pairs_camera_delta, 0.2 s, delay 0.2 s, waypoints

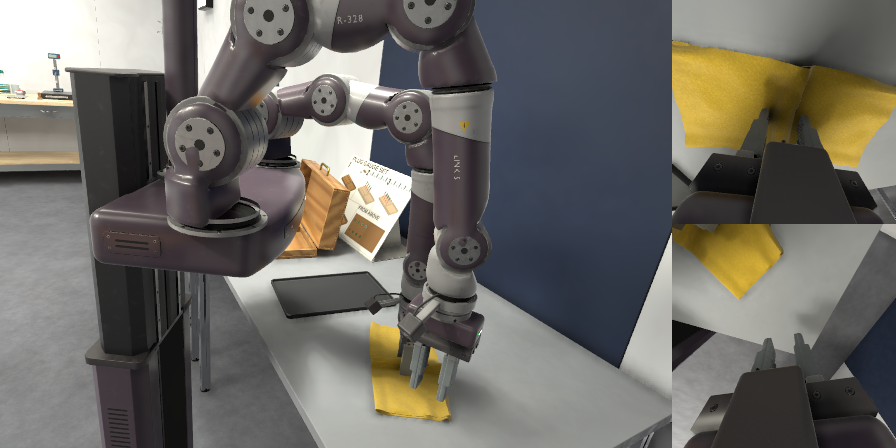R 136 229 607, -10 93 34, 84 26 -47, 29. L 145 286 874, -9 94 33, -6 33 -94, 42. Base. Camera 562, 9 -94 -34

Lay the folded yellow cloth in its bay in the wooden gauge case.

R: position x=+0 y=+1 z=+1 | L: position x=-4 y=+3 z=+2 rotation rx=+0.2 ry=-0.4 rz=-0.2 grip=-19 | base forward=+0 left=+0 turn_left=+0.0
